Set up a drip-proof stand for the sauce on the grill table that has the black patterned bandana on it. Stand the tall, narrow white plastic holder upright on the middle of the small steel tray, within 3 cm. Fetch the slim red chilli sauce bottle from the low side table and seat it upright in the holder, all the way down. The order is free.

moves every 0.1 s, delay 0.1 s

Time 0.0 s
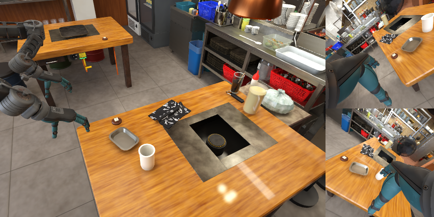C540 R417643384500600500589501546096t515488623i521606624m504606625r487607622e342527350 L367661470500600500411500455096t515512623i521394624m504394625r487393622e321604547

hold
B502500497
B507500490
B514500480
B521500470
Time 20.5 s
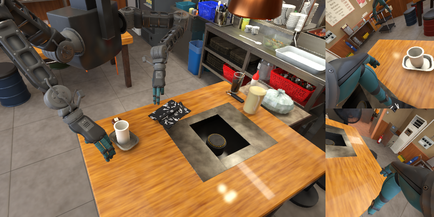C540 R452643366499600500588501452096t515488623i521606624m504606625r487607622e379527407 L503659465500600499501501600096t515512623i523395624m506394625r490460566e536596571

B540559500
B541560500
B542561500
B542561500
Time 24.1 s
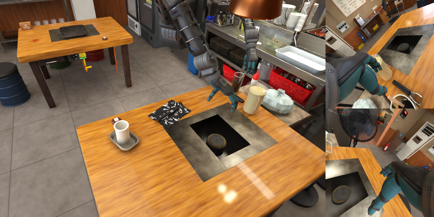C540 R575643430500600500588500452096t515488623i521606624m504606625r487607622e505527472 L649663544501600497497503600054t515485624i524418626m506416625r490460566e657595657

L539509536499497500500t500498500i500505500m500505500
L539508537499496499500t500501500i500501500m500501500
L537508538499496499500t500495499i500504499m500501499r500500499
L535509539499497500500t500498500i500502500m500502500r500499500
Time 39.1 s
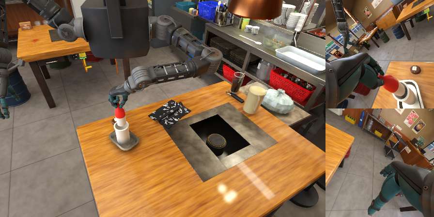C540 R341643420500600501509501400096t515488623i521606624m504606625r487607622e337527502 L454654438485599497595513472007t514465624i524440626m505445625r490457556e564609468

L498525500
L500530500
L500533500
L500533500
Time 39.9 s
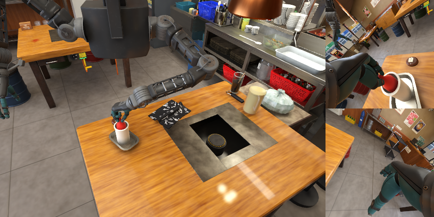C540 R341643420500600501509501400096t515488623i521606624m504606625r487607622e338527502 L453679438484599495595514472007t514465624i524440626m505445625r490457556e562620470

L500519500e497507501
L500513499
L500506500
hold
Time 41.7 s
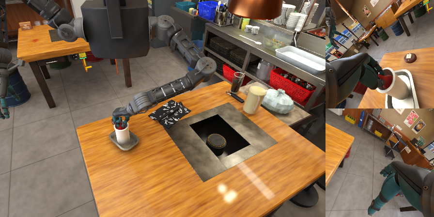C540 R341643420500600501509501400096t515488623i521606624m504606625r487607622e338527502 L453686438484598494595514472010t514466624i524438626m505444626r490457556e561623471

Lt501511500i500490500m500487500r500501503
Li500493499r500501505
Lt501506500i500496499m501492500r500501505
Lm501498500r500501506
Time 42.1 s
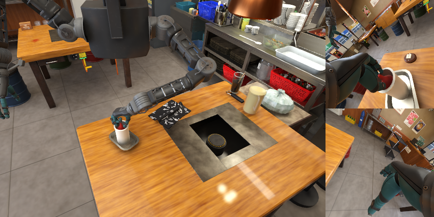C540 R341643420500600501509501400096t515488623i521606624m504606625r487607622e338527502 L453686438484598494595514472030t515476624i524430626m505432625r490459560e561623471

Lt500499500i500501500r500501505
Lr500501504
L500494500
L501486500t500501500i500499500m500499500
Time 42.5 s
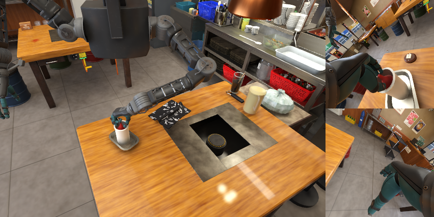C540 R341643420500600501509501400096t515488623i521606624m504606625r487607622e338527502 L453686438484598494595514472030t515476624i524431625m506431625r490460565e561623471

L502474500t500513500i500487500m500487500
L501462500t500516500i500484500m500484500
L500456500
L500456500i500494500e504480495
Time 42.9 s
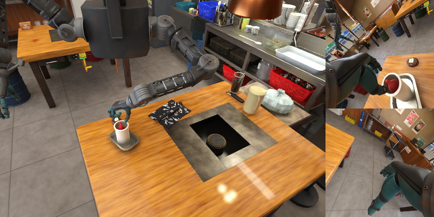C540 R341643420500600501509501400096t515488623i521606624m504606625r487607622e338527502 L453676438484598494595514472050t515485625i524421626m506420626r490460566e563619470

L500461500e503481495
L500465500m500499500e502485496
L500477501e501491498
L500490500
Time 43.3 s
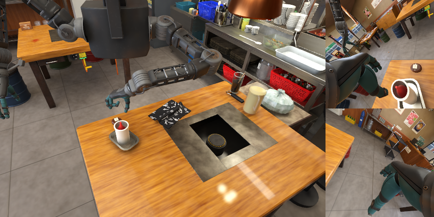C540 R341643420500600500509500400096t515488623i521606624m504606625r487607622e338527502 L453657438484598494595514472062t515492624i524415626m506415625r490460566e564611469

hold
hold
hold
hold
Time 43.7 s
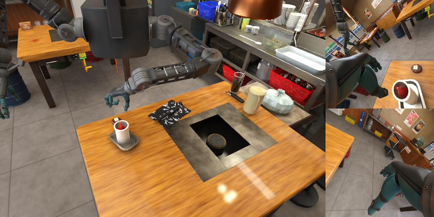C540 R341643420500600501509501400096t515488623i521606624m504606625r487607622e337527502 L453656438484599494595514472062t515492624i524415626m506414625r490460566e564610469

hold
hold
hold
hold
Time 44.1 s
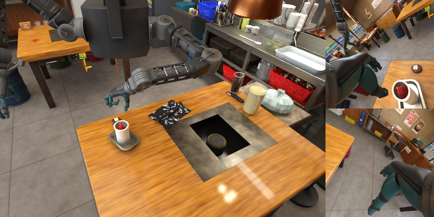C540 R341643420500600501509501400096t515488623i521606624m504606625r487607622e337527502 L453656438484599494595514472062t515492624i524415626m506414625r490460566e564610469

done
